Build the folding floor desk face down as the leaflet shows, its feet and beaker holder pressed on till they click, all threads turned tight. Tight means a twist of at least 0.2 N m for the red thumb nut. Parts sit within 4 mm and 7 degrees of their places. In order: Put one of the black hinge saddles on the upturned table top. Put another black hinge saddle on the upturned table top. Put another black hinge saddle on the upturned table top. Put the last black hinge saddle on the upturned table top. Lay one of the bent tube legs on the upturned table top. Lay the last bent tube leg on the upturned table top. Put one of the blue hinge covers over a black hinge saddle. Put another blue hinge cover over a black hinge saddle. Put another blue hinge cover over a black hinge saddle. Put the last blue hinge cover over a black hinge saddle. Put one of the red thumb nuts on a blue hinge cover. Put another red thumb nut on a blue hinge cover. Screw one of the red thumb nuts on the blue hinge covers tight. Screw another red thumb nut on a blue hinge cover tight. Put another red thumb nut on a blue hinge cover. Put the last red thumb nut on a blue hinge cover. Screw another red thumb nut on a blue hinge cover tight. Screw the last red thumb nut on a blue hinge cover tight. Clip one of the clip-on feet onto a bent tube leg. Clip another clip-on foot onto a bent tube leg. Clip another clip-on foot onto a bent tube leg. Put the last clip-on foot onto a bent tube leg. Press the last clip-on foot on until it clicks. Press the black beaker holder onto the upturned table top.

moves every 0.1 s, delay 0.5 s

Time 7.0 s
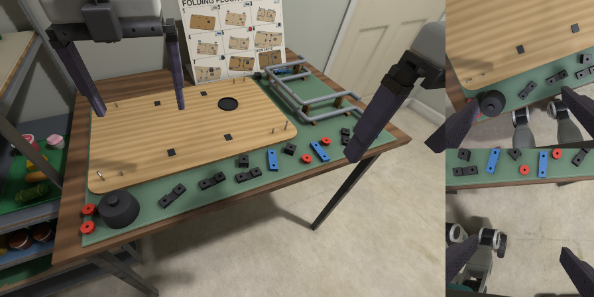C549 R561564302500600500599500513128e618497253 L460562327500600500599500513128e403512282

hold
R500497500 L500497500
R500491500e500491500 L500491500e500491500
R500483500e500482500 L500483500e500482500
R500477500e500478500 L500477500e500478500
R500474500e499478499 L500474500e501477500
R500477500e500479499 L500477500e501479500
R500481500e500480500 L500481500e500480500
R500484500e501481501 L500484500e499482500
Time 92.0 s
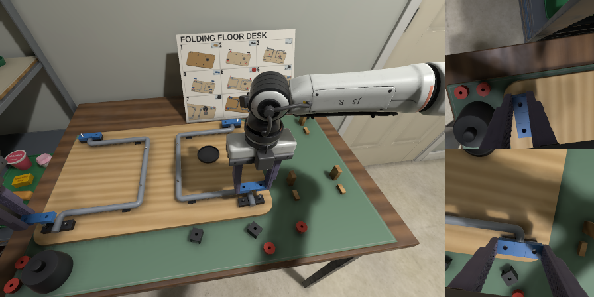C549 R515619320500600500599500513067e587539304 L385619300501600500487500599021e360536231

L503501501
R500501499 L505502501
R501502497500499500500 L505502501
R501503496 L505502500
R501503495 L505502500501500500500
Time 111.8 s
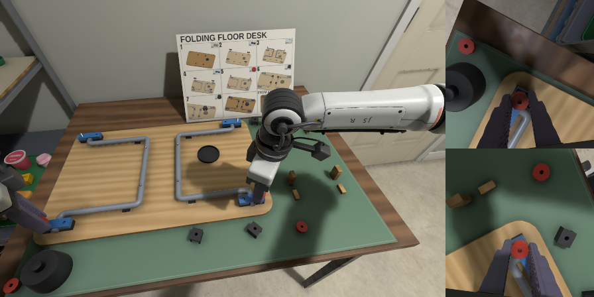C549 R520625318500600501444501417026e592545301 L391625301501600500439500579026e360541234

R501500499500552500500 L498500500500552501500e500497502
R501500499500552500500 L498500501500552501500
R500500499500552500500 L498500501500552501500
R500500499500552500500e500502500 L498500501501552500500
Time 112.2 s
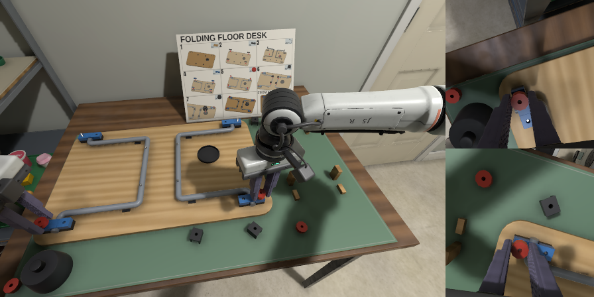C549 R520625318500600501402501482026e592545301 L391625301501600500514500599026e360540234

R500500499500552500500 L498500501501552500500
R500500499500549500510 L499500501500549501510e499497501
R500500499500537501507 L499500501500536500507
R500500499500522501500 L499500501501522500500
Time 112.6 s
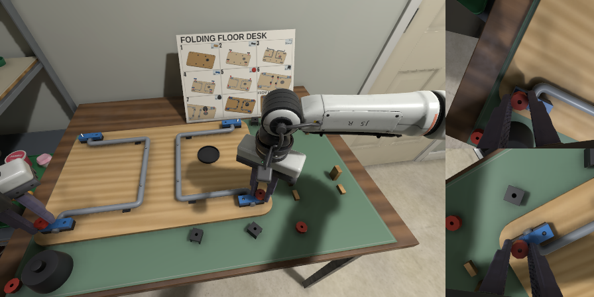C549 R520625318501600500418500557026e592548300 L391625301500600499580500559026e360540235

R500500500500510500500 L499500501501510500500
R499500501500499500500 L499500501500499500500
R499500500500478500500 L500500500500478500500
R500500500500458500500 L501500500500459500500
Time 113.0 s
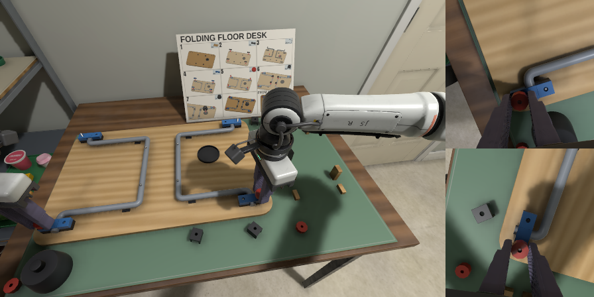C549 R521625318501600500478500598026e592549300 L391625301500600499599500489026e360540235

R500500500500450500500 L500500500500450500500
R500500500500449500500e500494501 L500500500500448500500
R500499500500448500500 L500500500500448500500
R500499500500448500500 L500500500500448500500e499498499
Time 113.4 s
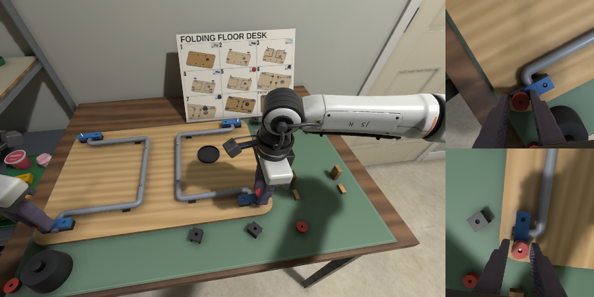C549 R520625318500600500486500599033e593550300 L390625301500600500598500482033e360540235

R500500500500448500500 L500500500500448500500
R500500500500448500500 L500500500500448500500
R500500500500448500500 L500500500500448500500
R500500500500448500500e499494501 L500500500500448500500
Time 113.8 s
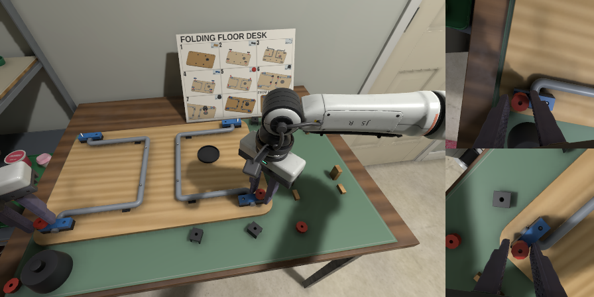C549 R521625318501600500422501563033e593548300 L391625301500600500584500554033e360540235

R500500500500448500500 L500500500500448500500
R500500500500448500500 L500500500500448500500e499497500
R500501500500448500500 L500500500500448500500
R500500500500448500500 L500500500500448500500
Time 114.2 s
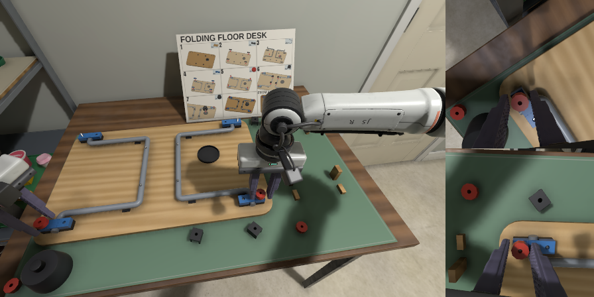C549 R520625318501600500401501488033e592547300 L390625301500600500520500598033e360540235

R500499500500449500500 L500500500500449500500
R500500500499449500500 L500500500500449500500
R500500500499448500500e499494501 L500500500500448500500
R500500500500448500500 L500500500500448500500
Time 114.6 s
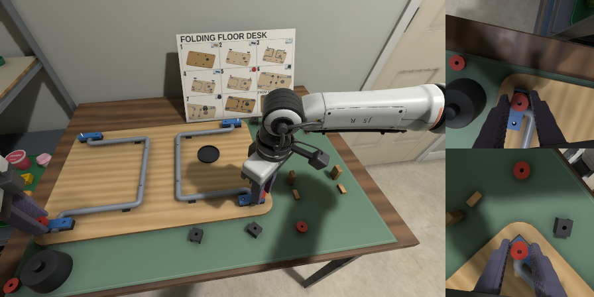C549 R521625318500600501439501421033e592545301 L390625301500600500444500583033e360540235

R500500500500448500500 L500500500500448500500
R500500500500448500500 L500500500500448501500
R500500500500448500500 L500500500500448501500e500498501
R500500500500448500500 L500500500500448500500
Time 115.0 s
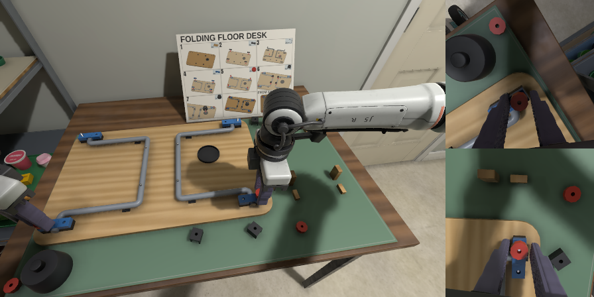C549 R521625318500600500512500401033e593544301 L391625301500600500402500520033e360540234

R500500500500448500500 L500500500500448500500
R500500500500448500500 L500500499500448500500
R500500500500448500500 L500500500500448500500
R500500500500448500500e498495501 L500500500500448500500e499498500
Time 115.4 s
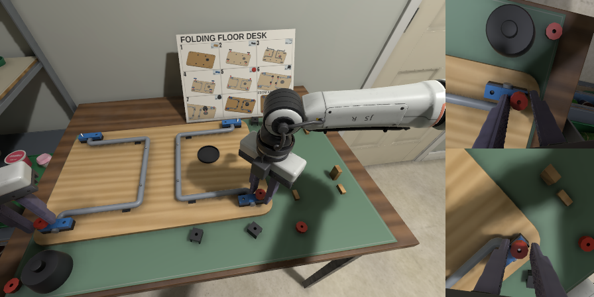C549 R520625318500600500579500439033e592542301 L390625301500600500417500444033e360541234

R500500501500448500500 L500500500500448500500
R500500500500451500487 L500499501500451500487
R500500500500464500500 L500500500500464500500
R500500500500478500500 L500500500500478500500
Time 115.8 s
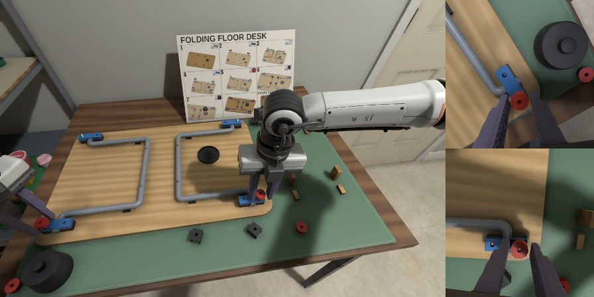C549 R521625318500600500599500514033e592542301 L390625301500600500482500402033e360542234

R500500500500490500500 L500500501500490500500
hold
R500500500500500500492 L500500501500500500492
hold
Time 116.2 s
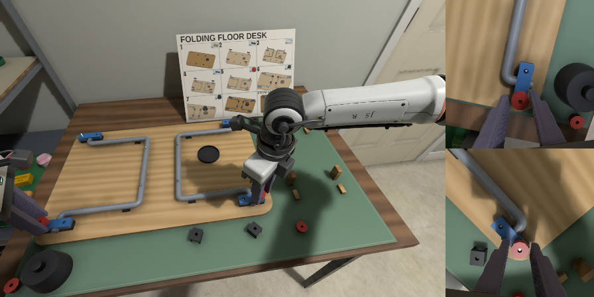C549 R520625318499600500564501577032e592540301 L390625301500600500553500415033e360541234

hold
R500500500500522500500 L500500501500522500500
R500500500500544500500 L500500501500544500500
R500500500500551500500e499500500 L500500501500552500500e499497500
R500500500500552500500 L500500500500552500500
R500500500500552500500 L500500500500552500500
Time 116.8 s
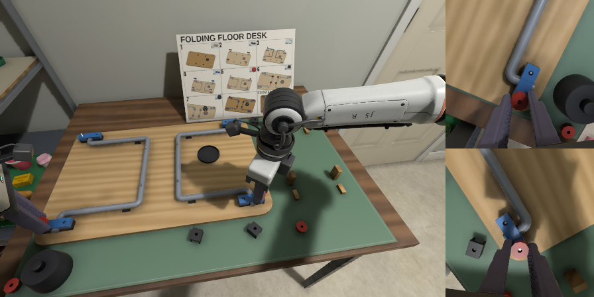C549 R520625318500600500552501585026e592540301 L390625301500600500564500424026e360541234

R500500500500552500500 L500500500500552500500
R500500500500552500500 L500500500500552500500
R500500500500552500500e500500500 L500500500500552500500
R501500500500552500500 L500500500500552500500
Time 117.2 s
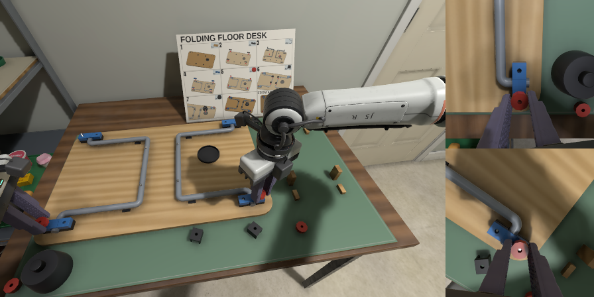C549 R520625318499600500588501548026e592541301 L390625301500600500518500402026e360541235

R501500500500552500500 L500500500500552500500
R501500500500552500500 L500500499500552500500
R501500500500552500500 L499500499500552500500e499496500
R501500500500552500500e500501500 L499500499500552500500
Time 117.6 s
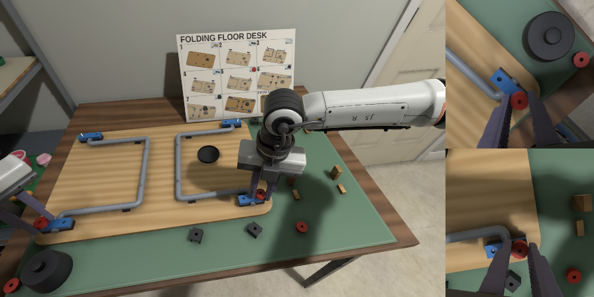C549 R520625318499600500596501471026e592542301 L391625301500600500442500418026e360541234

R501500500500552500500 L499500499500552500500
R501500500500552500500 L499500499500552500500
R501500500500552500500 L499500499500552500500
R501500500500552500500 L499500499499551500500
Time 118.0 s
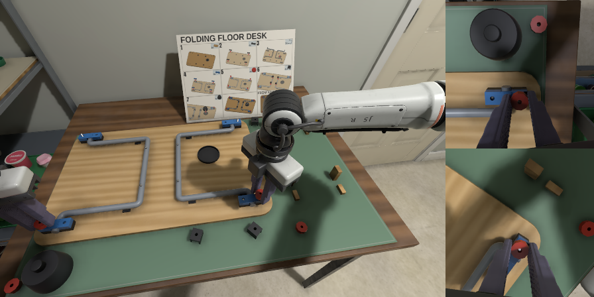C549 R520625318500600500547501412026e592543301 L391625301500600500401500484026e360541234

R501500499500552500500e502502499 L498500500499551500500
R501500499500552500500 L498500500500552500500
R501500499500552500500 L498500500500552500500e500497502
R501500499500552500500 L498500500500552500500
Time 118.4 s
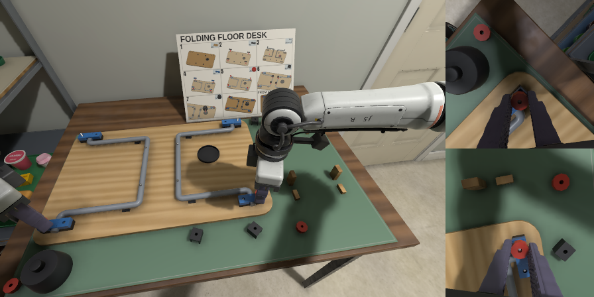C549 R520625318500600500470500405026e592544301 L391625301500600501419500559026e360540234

R501500499500552500500 L498500500500552501500
R501500499500552500500e502502499 L498500500500552501500
R501500499500552500500 L498500500500552501500
R500500499500552500500 L498500501500552501500
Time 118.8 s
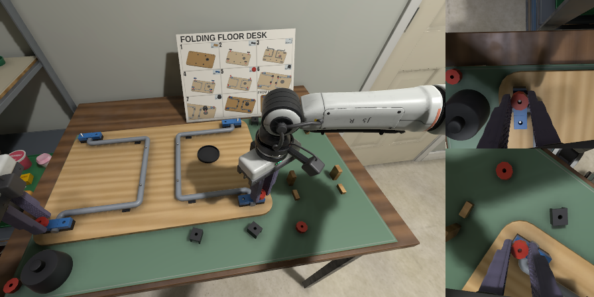C549 R520625318500600500411500454026e592545301 L391625301501600500484500599026e360540234

R500500499500552500500 L498500501500552501500
R500500499500552500500 L498500501500552500500e500497502
R500500499500550500510 L499500501500549500510
R500500499500537500507 L499500501501536500507
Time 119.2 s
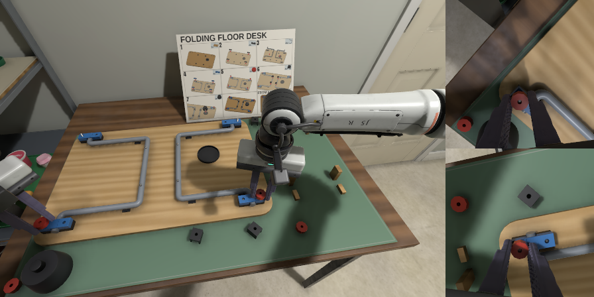C549 R520625318500600500405500531026e592547300 L391625301501600500559500580026e360540234

R500500499500522500500 L499500501501522500500
R500500500500510500500 L500500500500510500500
R500500500500499500500 L500500500500499500500
R500500500500478500500e501494501 L500500500500478500500
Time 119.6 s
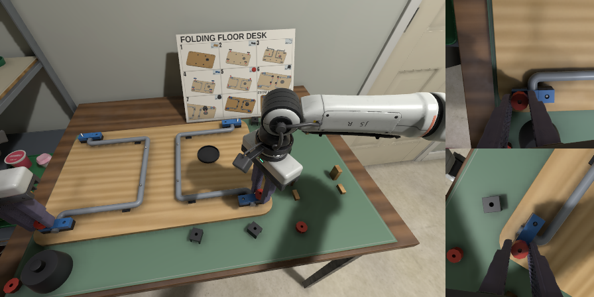C549 R520625318501600500455500589026e592549300 L391625301500600499599500514026e360540235

R500500500500458500500 L500500500500458500500
R500500501500450500500 L500500500500450500500e500499502
R500500500500448500500 L500500500500449500500
R500500500500448500500 L500500501500448500500
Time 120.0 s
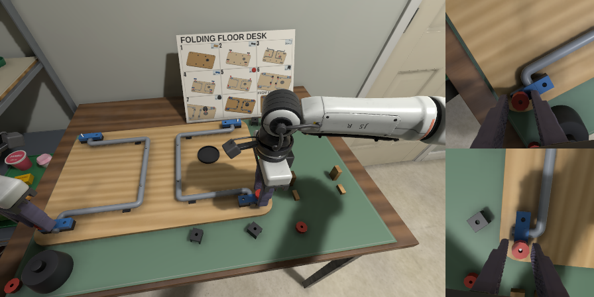C549 R521625318501600500492501600036e593551300 L390625301500600500597500476033e360540235

R499499500500448500500 L500501499500448500500
R499499500500448500500 L500500500500448500500
R500500500500448500500e500494501 L500500500500448500500e501498500
R500501500500448500500 L500500500500448500500
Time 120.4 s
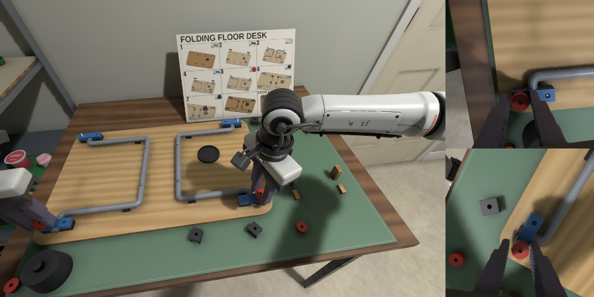C549 R521625318501600500444501583033e593548300 L390625301500600500596500528033e360540235

R500500500499448500500 L500499500500448500500
R500500500499448500500 L500500500500448500500
R500500500500448500500 L500500500500448500500
R500500500500448501500e501493500 L500500500500448500500
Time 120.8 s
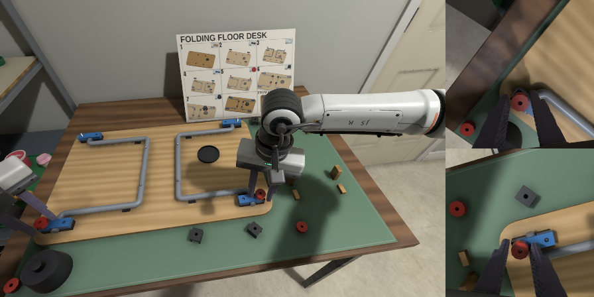C549 R520625318501600500402501518033e592547300 L390625301500600500548500588033e360540234

R500500500500449500500 L500500500500448500500
R500500500500449500500 L500500500500448500500e500499501
R500500500500448500500 L500500500500448500500
R500500500500448500500 L500500500501449500500
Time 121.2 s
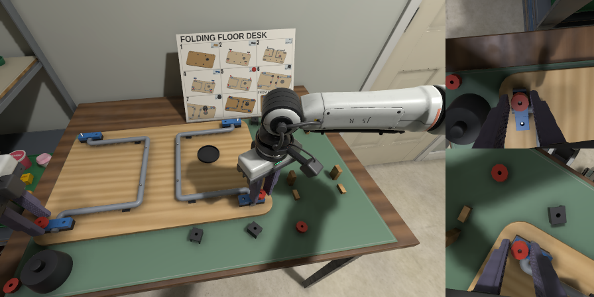C549 R520625318501600500418500442033e592545301 L390625301500600500471500596033e360540235

R500500500500448500500 L500501500500449500500
R500500500500448500500 L500500500500448500500e500498502
R500500500500448500500 L500500500500448500500
R500500500500448500500 L500499500500448500500
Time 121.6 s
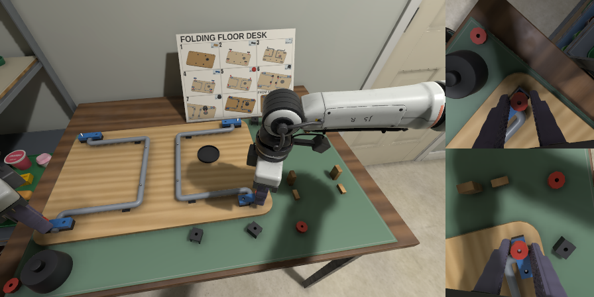C549 R520625318500600500483500401033e592543301 L390625301500600500412500547033e360540235

R500500500500448500500 L500500500500448500500
R500500500500448499500e499496501 L500500500500448500500
R500500500500448499500 L500500500500448500500
R500500500500448500500 L500500500500448500500
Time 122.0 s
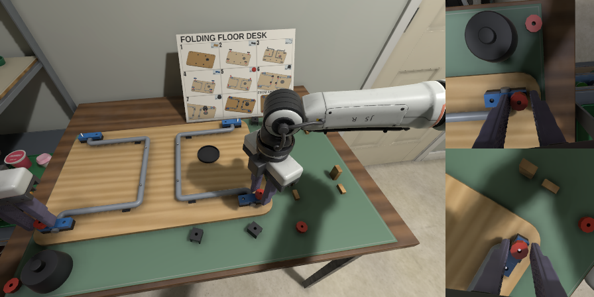C549 R520625318499600501558501419033e592542301 L390625301500600500404500470033e360540234

R500500500500449500500 L500500500500448500500
R500500500500449500500e498495501 L500500500500448500500e500498502
R500500500500450500487 L500500500500451500487
R501499500500463500500 L500500500500464500500
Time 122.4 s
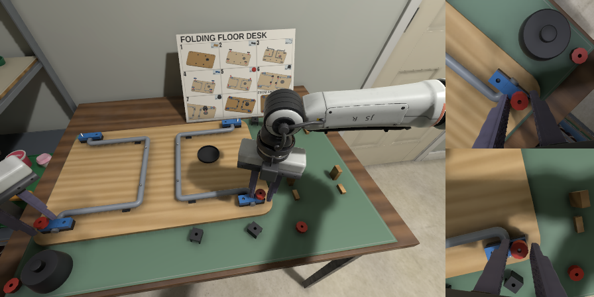C549 R520625318500600500599500484033e592542301 L390625301500600500454500411033e360541234

R501500500500478500500 L500500499500478500500
R500500500500490499500 L500500500500490500500
hold
R500500500500500500500
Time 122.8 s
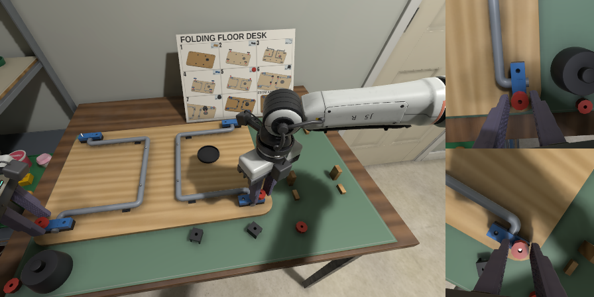C549 R520625318500600500581500559033e592540301 L390625301500600500531500405033e360541234

R500500500500500500493 L500500501500500500500
R500500500500500500504 L500500501500500500493
hold
hold
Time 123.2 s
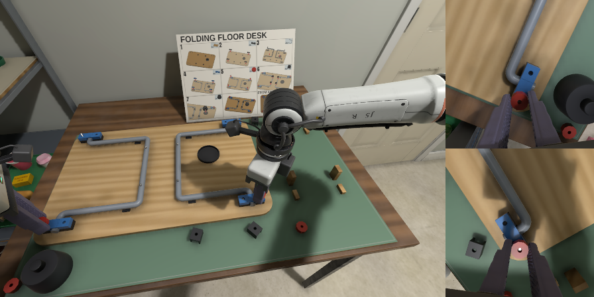C549 R520625318500600500552500585025e591540301 L390625301500600500564500423026e360541234

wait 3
R500500500500522500500 L500500501500522500500
R500500500500544500500 L500500501500544500500
R500500500500552500500 L500500501500552500500
R500500500500552500500e500500500 L500500501500552500500e500497502
R500500500500552500500 L500500500500552500500
R500500500500552500500 L500500500500552500500
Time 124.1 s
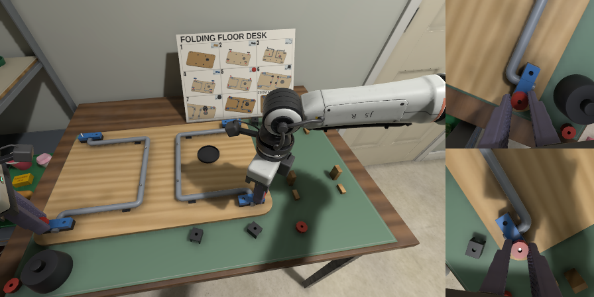C549 R521625318500600500556500583025e592540301 L390625301500600500561500421026e360541234

R500500501500552500500 L500500500500552500500
R500500501500552500500 L500500500500552500500
R501500501500552500500e502501499 L500500500500552500500
R501500501500552500500 L500500500500552500500
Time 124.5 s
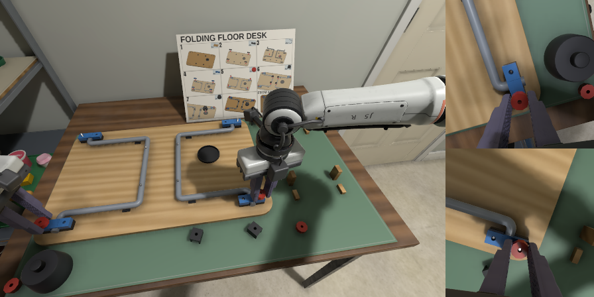C549 R520625318500600500598500520025e592541301 L390625301500600500488500401026e360541234

R501500500500552500500 L500500499500552500500
R501500500500552500500 L499500499500551500500
R501500500500552500500e500500500 L499500499500551500500
R501500500500552500500 L499500499500552500500e500498501
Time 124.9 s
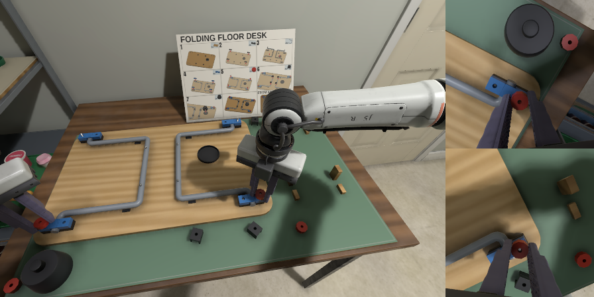C549 R520625318500600500583500444025e592542301 L391625301500600500421500439026e360541234

R501500500500552500500 L499500499500552500500
R502500500500552500500 L499500499500552500500
R502500500500552500500 L499500499500552500500
R501500499500552500500 L498500499500552501500
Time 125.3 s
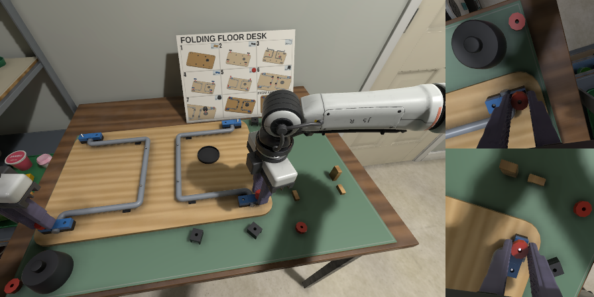C549 R520625318500600500519500402025e592544301 L391626301500600500401500513026e360541234

R501500499500552500500 L498500500500552501500
R501500499500552500500 L498500500500552501500e500497502
R501500499500552499500 L498500500500552501500
R501500499500552500500e500501500 L498500500500551500500
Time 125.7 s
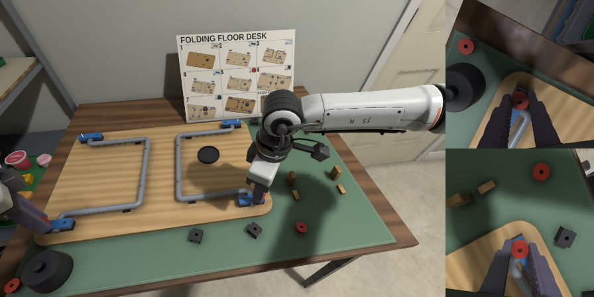C549 R520625318500600500444500417025e592544301 L391626301501600500440500580026e360541234

R501500499500552500500 L498500500500551500500
R501500499500552500500 L498500500500552501500e500498501
R500500499500552500500 L498500501501552501500
R500500499499552500500 L498500501501552500500
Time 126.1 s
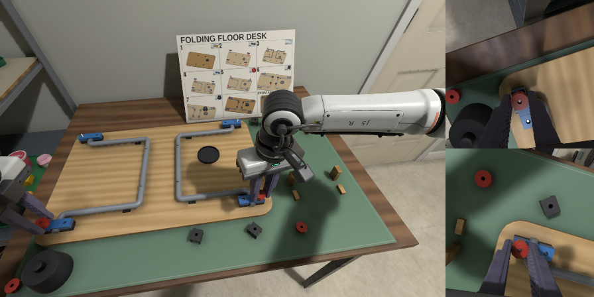C549 R520626318500600500402500482025e593547300 L391626301501600500514500599026e360541235

R500500499499552500500 L498500501501552500500
R500500499500549500510 L499500501501549500510
R500500499500536500508 L499500501500537501508
R500500499499522500500 L499500501500522501500
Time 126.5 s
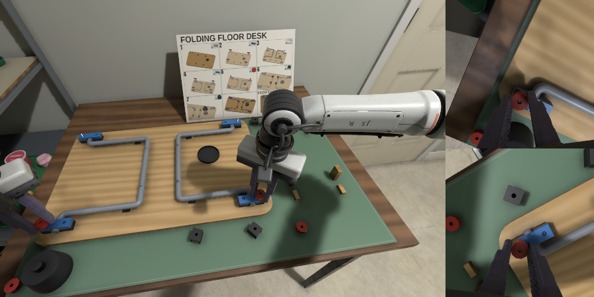C549 R520626318500600500418500558025e593548300 L391626301500600499580500560026e360541235

R500500499499510500500 L499500501501510500500
R500500500500500500500 L500500500501499500500
R499500500500481500500e501495501 L501500499500478500500e499497502
R499500500500463500500 L501500500500459500500
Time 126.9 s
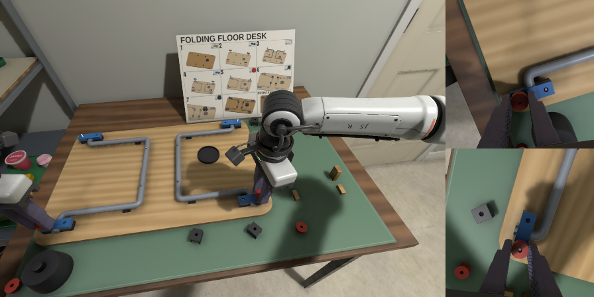C549 R521626318500600500479500598025e593550300 L391626301500600499599500490025e360541235

R500500500500455500500 L500500501500450500500
R500500500500454500500 L500500499500448500500
R500500500500454500500 L500500499500448500500
R500500501500454500500 L500500500500448500500
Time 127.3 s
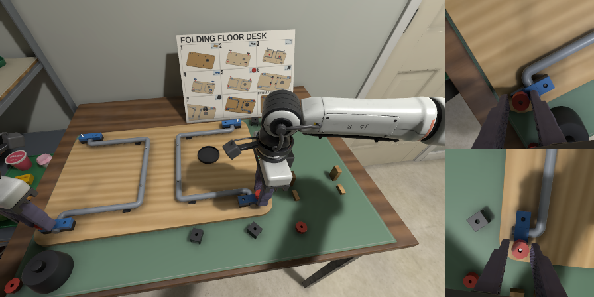C549 R521626318500600500487500599033e593551300 L390626301500600500598500483034e360541235

R500500501500454500500e500494501 L500501500500448499500e500498500
R500500500500454500500 L500500500500448500500
R500499500500454500500 L499499500500448500500
R500500500500454500500 L500500500500448500500
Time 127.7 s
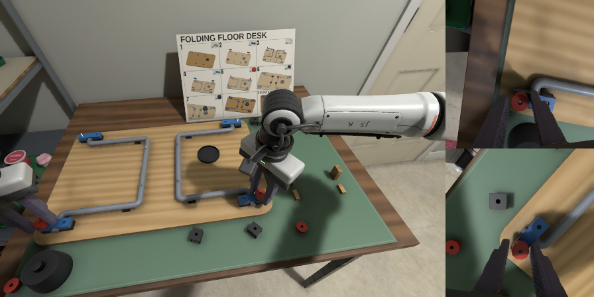C549 R520625318501600500428500570033e593549300 L391625301500600500584501554034e360540235

R500500500500454500500 L500500501501448500500
R500500500500454500500 L500500500501448500500
R500500500500454500500e501494500 L500500499500448500500e499498501
R500500500500454500500 L500500500500449500500
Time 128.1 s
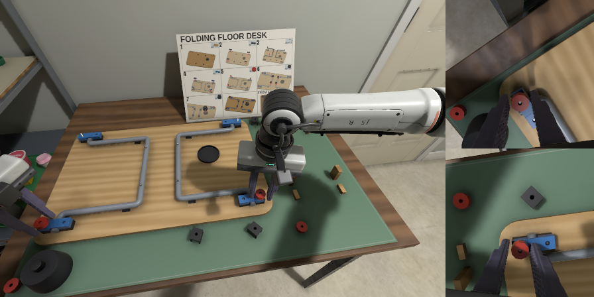C549 R521625318501600500400501507033e592546301 L390625301500600499520501598034e360540235

R500500500500454500500 L500500501500449500500
R500500500500454500500 L500500500500448500500
R500500500500454500500 L500500500500448500500
R500500500499454500500 L500500500500448500500
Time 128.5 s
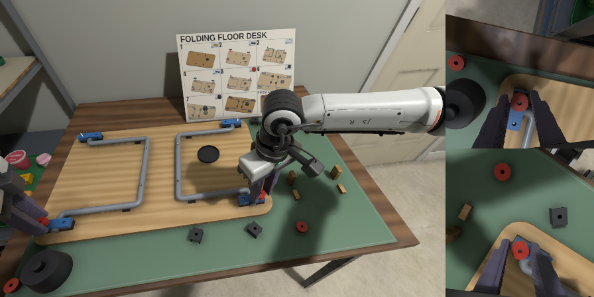C549 R520625318500600501420501441033e592546301 L390625301500600500444500583034e360541234

R500500500499455500500 L500500500500448500500e500499501
R500500500500455500500 L500500500500448500500
R500500500500454500500e499493501 L500500500500448500500
R500500500500454500500 L500500500500448500500
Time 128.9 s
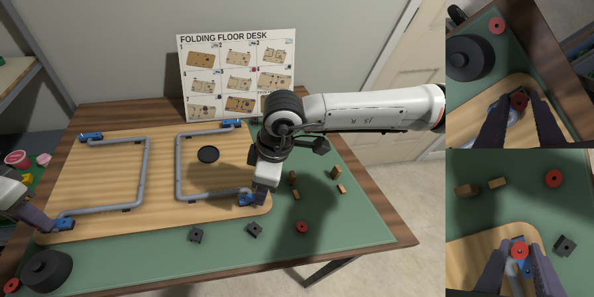C549 R521625318500600501477501403033e593544301 L390625301500600500402500519034e360541234

R500500500500454500500 L500500500500448500500
R500500500500454500500 L500500499500448500500
R500500500500454500500 L500500500500448500500e500498502
R500500500500454500500 L500500500500448500500
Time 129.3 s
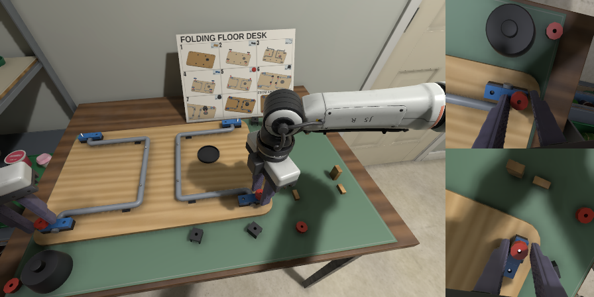C549 R521625318500600500545500411033e593543301 L390625301500600500417500444034e360541234

R500500500500454500500 L500500500500449500500
R500500500500456500487 L500500500500451500486
R500500500500467500500 L500500500500463500500
R500500500500480500500 L500500500500478500500
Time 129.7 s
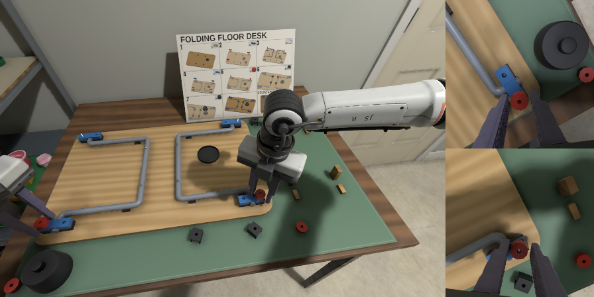C549 R521625318500600500592500461033e592542301 L390625301500600500482500402034e360541234

R500500500500490500500 L500500500500490500500
hold
hold
hold
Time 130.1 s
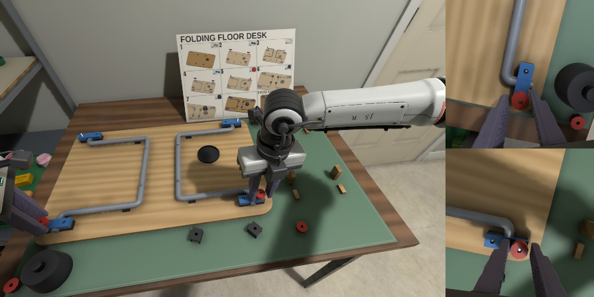C549 R520625318499600500597501526033e592541301 L390625301500600500553500415034e360541234

R500500500500500500493
R500500500500500500504
L500500501500500500493
L500500501500500500504
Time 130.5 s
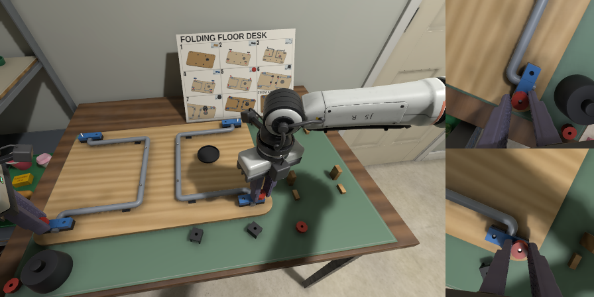C549 R520625318499600500592501538025e592541301 L390625301500600500564500424025e360541234

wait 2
R500500500500519500500e498496501 L500500501500523500500
R500500500500537500500 L500500501500546500500e500498501
R500500500500543500500 L500500501500554500500
R500500500500543500500 L500500501500554500500
R500500500500544500500 L500500500500554500500
R500500500500544500500 L500500500500554500500e499496500
R501500500500543500500 L500500500500554500500
